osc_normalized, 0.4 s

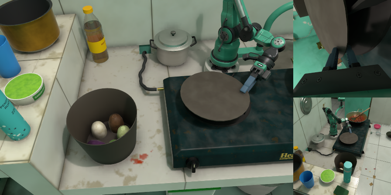R 237 -4 736, 52 -61 -60, -39 45 -80, 19. Camera 736 -322 1309, -65 -2 -76, 4 100 -6

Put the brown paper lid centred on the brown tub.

[0.012, -0.012, 0.044, -0.073, -0.046, -0.001, 0.75]
